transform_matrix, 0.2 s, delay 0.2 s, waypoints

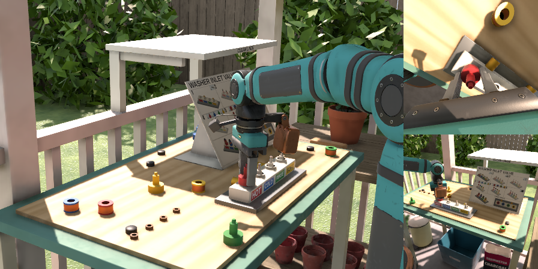R 571 -96 74, 0 0 -100, 97 -24 0, 41. Base. Camera -384 609 517, 83 -49 -27, -51 -86 2
matrix: 0.235 0.972 -0.002 0.571 0.972 -0.235 -0.002 -0.096 -0.002 -0.002 -1.000 0.074; gripper: 0.041
base: 0.000 0.000 0.000

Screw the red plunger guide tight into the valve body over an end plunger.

matrix: 0.937 0.349 -0.003 0.571 0.349 -0.937 0.001 -0.095 -0.003 -0.002 -1.000 0.075; gripper: 0.038
base: 0.000 0.001 0.000
